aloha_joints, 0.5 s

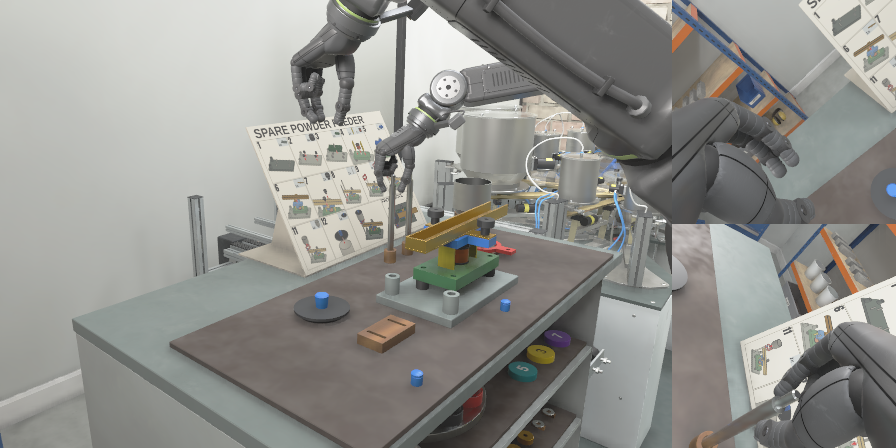R joints 107 38 -115 75 124 -42 -26, 637 -153 159, 2 4 -100, 63 77 5, 11, tips 13 22 105, 13 56 105, 5 37 63, -8 34 56, -18 33 50. L joints 135 39 -114 105 91 -70 64, 534 138 321, 0 0 -100, -100 0 0, 25, tips 13 -21 105, 20 -58 105, 5 -58 105, -8 -34 56, -18 -33 50. Torso joints 717. Base. Camera 29 688 397, 64 -71 -29, -75 -67 0
[2.357, 0.689, -1.988, 1.833, 1.594, -1.228, 1.118, 0.31, 0.013, -0.021, 0.105, 0.020, -0.058, 0.105, 0.005, -0.058, 0.105, -0.008, -0.034, 0.056, -0.018, -0.033, 0.050, 1.861, 0.656, -2.013, 1.315, 2.157, -0.735, -0.457, 0.14, 0.013, 0.022, 0.105, 0.013, 0.056, 0.105, 0.005, 0.037, 0.063, -0.008, 0.034, 0.056, -0.018, 0.033, 0.050, 0.717, 0.000, 0.000, 0.000]

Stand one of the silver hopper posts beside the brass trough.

[2.357, 0.689, -1.988, 1.833, 1.594, -1.228, 1.118, 0.31, 0.013, -0.020, 0.104, 0.020, -0.058, 0.105, 0.005, -0.058, 0.105, -0.008, -0.034, 0.056, -0.018, -0.033, 0.051, 1.878, 0.651, -2.047, 1.323, 2.168, -0.715, -0.452, 0.14, 0.012, 0.023, 0.105, 0.012, 0.056, 0.105, 0.005, 0.037, 0.063, -0.008, 0.034, 0.055, -0.018, 0.033, 0.050, 0.718, 0.000, 0.000, 0.000]
